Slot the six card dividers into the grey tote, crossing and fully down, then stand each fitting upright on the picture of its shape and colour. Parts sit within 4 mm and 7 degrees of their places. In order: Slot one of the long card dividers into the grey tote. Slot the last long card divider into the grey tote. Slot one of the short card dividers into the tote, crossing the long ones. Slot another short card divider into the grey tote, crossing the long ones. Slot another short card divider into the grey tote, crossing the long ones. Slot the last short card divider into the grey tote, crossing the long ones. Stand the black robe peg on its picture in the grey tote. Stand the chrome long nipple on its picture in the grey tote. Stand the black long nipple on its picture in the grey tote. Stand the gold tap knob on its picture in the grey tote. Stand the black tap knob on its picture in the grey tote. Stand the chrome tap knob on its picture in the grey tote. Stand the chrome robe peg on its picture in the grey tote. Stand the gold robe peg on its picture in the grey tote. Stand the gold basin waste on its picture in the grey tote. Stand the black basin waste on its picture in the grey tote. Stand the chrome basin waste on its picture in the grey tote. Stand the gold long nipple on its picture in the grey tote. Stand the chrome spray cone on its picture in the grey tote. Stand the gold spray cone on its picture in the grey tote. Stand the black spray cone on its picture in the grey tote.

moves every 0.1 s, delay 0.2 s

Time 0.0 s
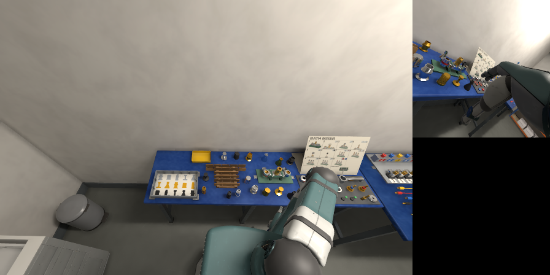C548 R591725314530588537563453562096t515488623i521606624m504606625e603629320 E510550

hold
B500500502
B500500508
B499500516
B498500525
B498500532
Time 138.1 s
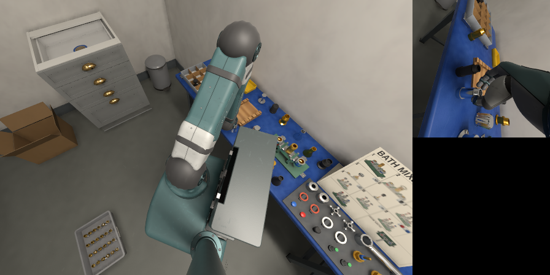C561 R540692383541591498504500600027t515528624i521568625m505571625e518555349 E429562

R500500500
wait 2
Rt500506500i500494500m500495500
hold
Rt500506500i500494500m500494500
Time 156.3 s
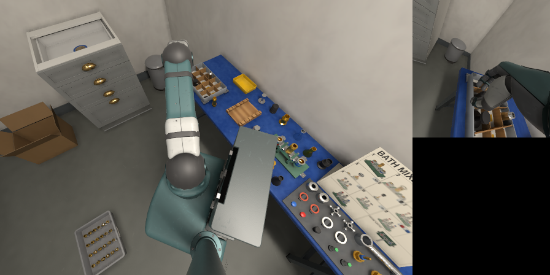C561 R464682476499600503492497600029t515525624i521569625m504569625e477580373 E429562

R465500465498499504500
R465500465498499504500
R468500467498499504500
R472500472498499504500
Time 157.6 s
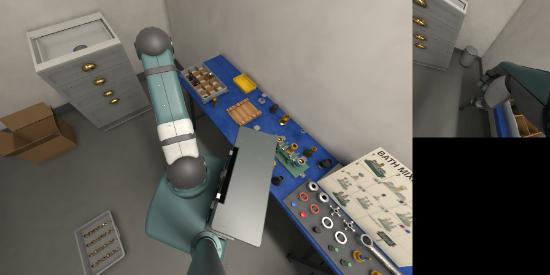C561 R435682447486599499491500600029t515525624i521569625m504569625e465564363 E429562

R500500501 B519499461
B524499449
R501500501 B529498440
B533498432
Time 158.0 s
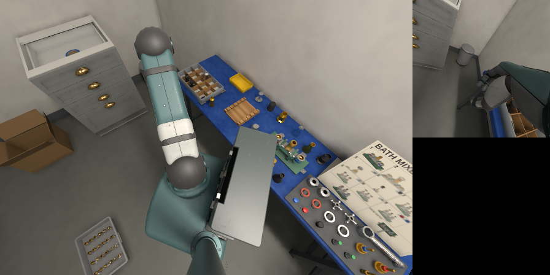C561 R435682447486599499491500600029t515525624i521569625m504569625e465564363 E429562

R500501501 B536498427
R501500500500500500500 B537497425
R501500500 B538497423
B537497426
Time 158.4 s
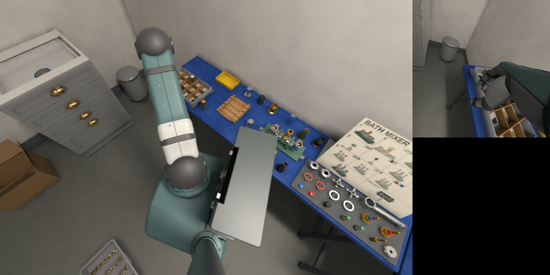C561 R436682447486599499491500600029t515525624i521569625m504569625e465564365 E429562

B534498431
B531498437
B527498445
B521499456
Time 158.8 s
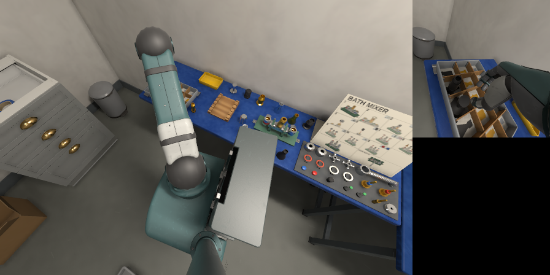C561 R436682447487599499491500600029t515525624i521569625m504569625e466564363 E429562

R499500499 B515499470
R500499499 B509499482
B503499491
R500500500 B500500490
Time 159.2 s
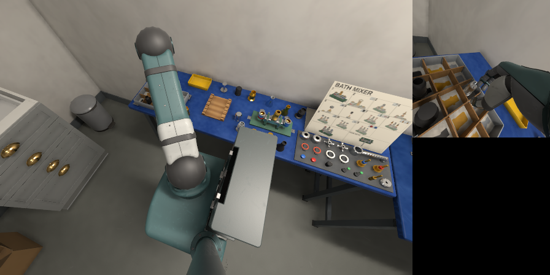C561 R436682447487599499491500600029t515525624i521569625m504569625e465564363 E429562

R500500499 B500500479
R500500500 B501499464
R500500501 B501499452
B501499443
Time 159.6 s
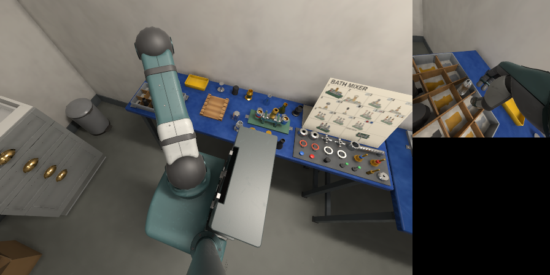C561 R435682447486599499491500600029t515525624i521569625m504569625e465564363 E429562

R501500500 B501499435
R501500500 B501499429
B502499424
B502499422
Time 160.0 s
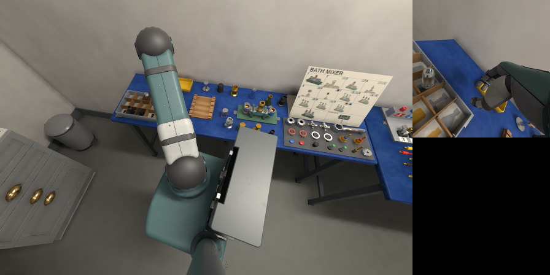C561 R436682447486599499491500600029t515525624i521569625m504569625e467564364 E429562

B501499423
B501499426
B501499429
B501499435
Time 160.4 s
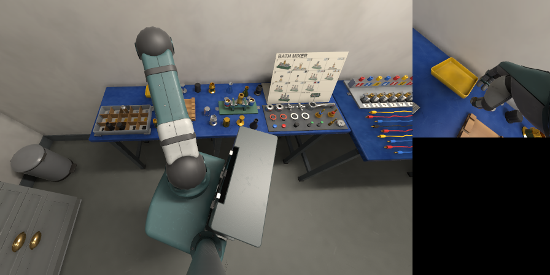C561 R436682447486599499491500600029t515525624i521569625m504569625e465564363 E429562

B501499444
B501499455
B500499467
R499500499 B499499479
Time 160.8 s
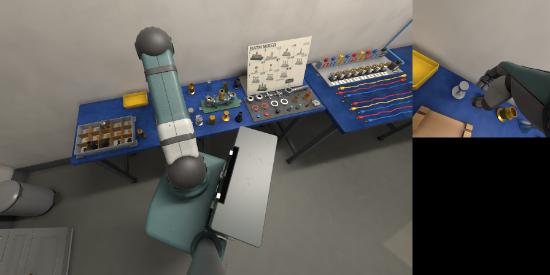C561 R436682447486599499491500600029t515525624i521569625m504569625e465564363 E429562

B499499490
R499499499
hold
R500500500
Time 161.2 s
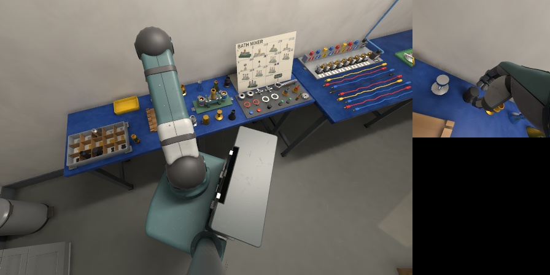C561 R435682447486599499491500600029t515525624i521569625m504569625e465564363 E429562

hold
hold
hold
B500500500 E509500
E533500
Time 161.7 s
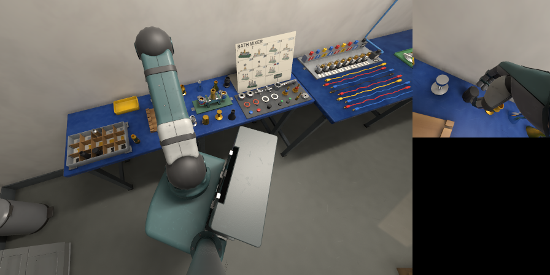C561 R435682447486599499491500600029t515525624i521569625m504569625e465564363 E429562

E566500
E594500
E606500
E597500
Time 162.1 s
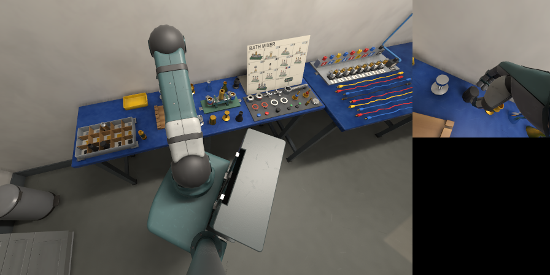C561 R458682453486599500502500600029t515525624i521569625m504569625e478564366 E435562

E569500
hold
hold
hold
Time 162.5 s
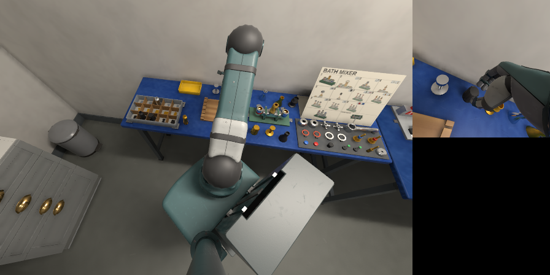C561 R546682451488599506541500591029t515525624i521569625m504569625e530564363 E459562

hold
hold
hold
R504500488t500496500i500504500m500504500
R509500476500501499500t500489500i500511500m500511500
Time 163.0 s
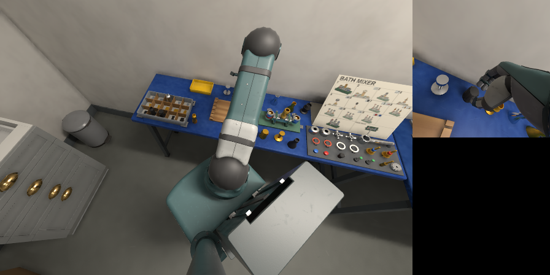C561 R557682448488599507546500589029t515525624i521569625m504569625e536564362 E462562

R513499464499502498500
R515500456499502498500
R517500452499503498500
R518500452498503498500
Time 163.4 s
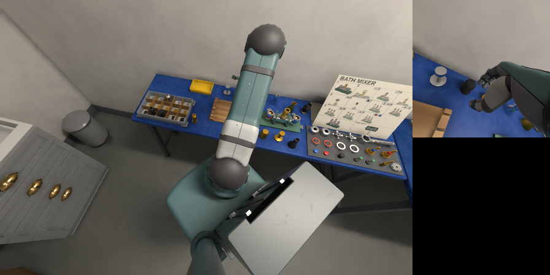C561 R560682439489599506548500588046t515516624i521578625m504578625e538560358 E462562

R518500452498503498500
R518500452498504498500
R518500451498505498500
R519500451498505498500
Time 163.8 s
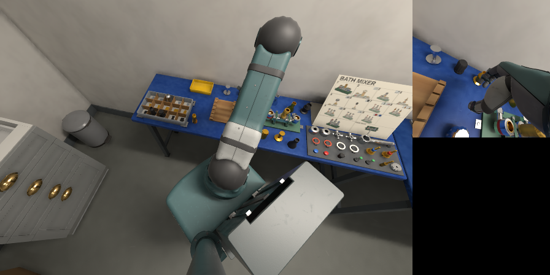C561 R567682419493600505552499586051t515514624i521580625m504580625e542553351 E462562

R519500452498505498500
R518501453498505498500
R517502455498506498500
R517503458498506498500
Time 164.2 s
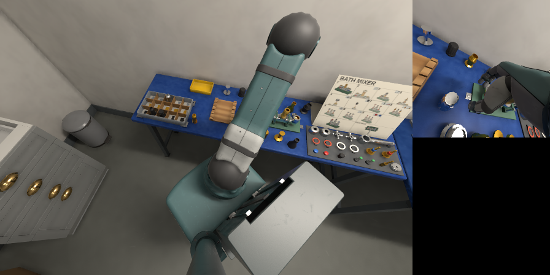C561 R575682398496600503558499582051t515514624i521580625m504580625e546548343 E462562

R515506461498506498500
R513509466498505499500
R509512476498504499500
R506513486
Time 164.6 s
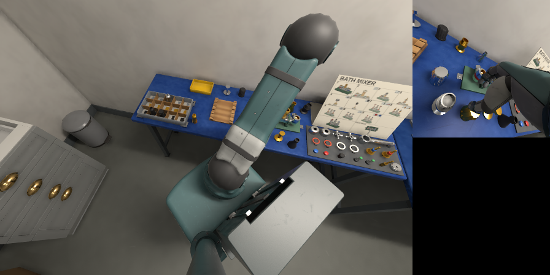C561 R581683380499600502565499576051t515514624i521580625m504580625e551546337 E462562

R503508494
hold
hold
R502506499
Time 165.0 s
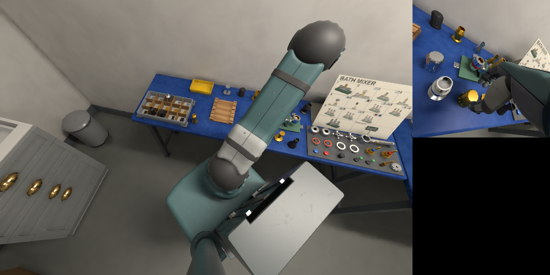C561 R583687373500600500567500574051t515514624i521580625m504580625e555548337 E462562

R503512499500501500500
R502515500
R500515500
R500513500
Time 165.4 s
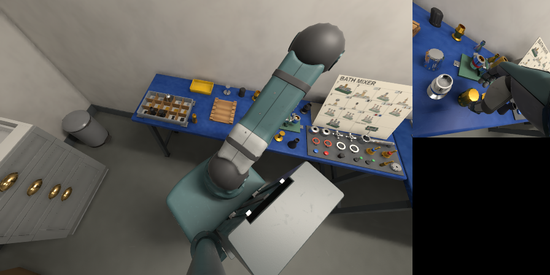C561 R584690373500600500568500574051t515514624i521580625m504580625e557551338 E462562

R500510500
R500506500
hold
hold
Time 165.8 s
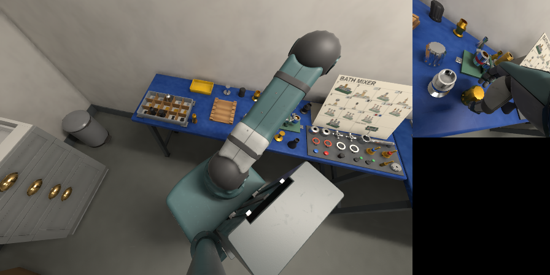C561 R584696373500600500568500574051t515514624i521580625m504580625e560555341 E462562

hold
Rt500506500i500495500m500496500
hold
Ri500495500m500495500
Rt500504500i500495500m500496500
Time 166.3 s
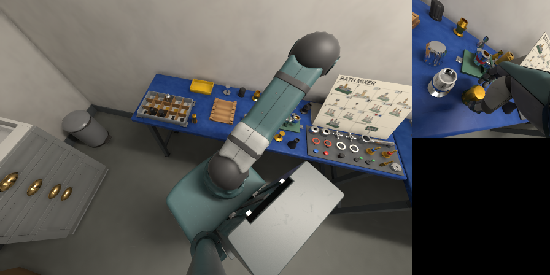C561 R584696373500600500568500574046t515516624i521577625m504578625e560556341 E462562

Ri500496500m500496500
Rt500503500i500496500m500496500
Rt500498500i500501500m500496500
Rt500499500i500501500m500501500
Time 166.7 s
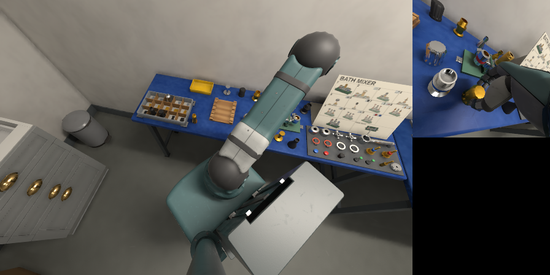C561 R584696373500600500568500574037t515520624i521572625m504572625e560556341 E462562

Rt500506500i500496500m500499500
Rt501511499i500493499m500498500
R499493500t500507499i500496499m500498499
R498479500500499500500t500507499i500495499m500498499
R493466502500498500500t500508498i499494499m500497499
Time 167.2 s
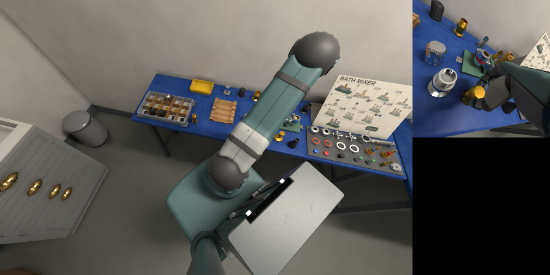C561 R584696373500600500568500574035t515521624i521571625m504572625e560556341 E462562

R485459505500496500500t501509498
R475461508500493500500t501511498i499493498m500496499
R465467512500491500500t501512498i500492498
R457476515500488500500t501514497i500491498m501495499
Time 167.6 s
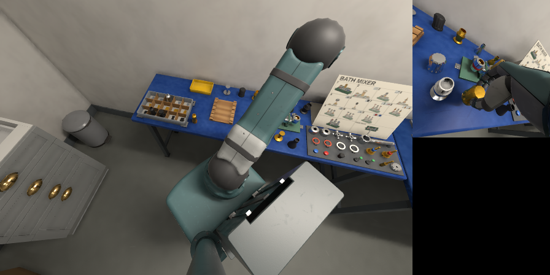C561 R581684374500600500565500576034t515522624i521571625m504571625e552545335 E462562

R451485517500486500500
R447493518500485501500t501515497i499489498m501494499
R444498519500484501500
R443500520500484501500
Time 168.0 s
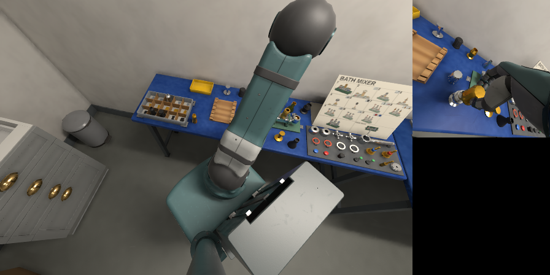C561 R567673379501600500554499584034t515522624i521570625m504571625e539536331 E462562

R442500520500484501500
R442500520500483501500
R442500519500483500500
R442500519501484501500
